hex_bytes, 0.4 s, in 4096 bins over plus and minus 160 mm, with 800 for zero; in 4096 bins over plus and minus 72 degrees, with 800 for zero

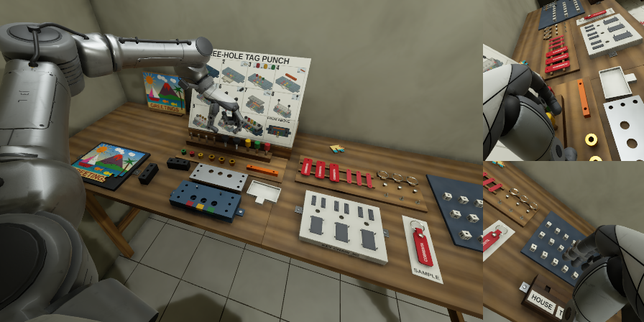R 577 335 94, 0 100 0, 34 0 94, 104, tips 9 -10 133, 25 112 135, 7 113 135, -11 113 131. L -54 410 600, -2 97 -23, -100 0 8, 30, tips 14 -19 122, 16 -83 124, 7 -47 80, -11 -43 71. Base. Head 28 42. Camera 1384, 0 67 74, 100 0 0

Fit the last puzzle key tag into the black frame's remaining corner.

7F87FB8018008008000008008008008008008008008008008008008008077FB7FD7FD8007FFB61800800800800800800800800800800800800A892F6874800800
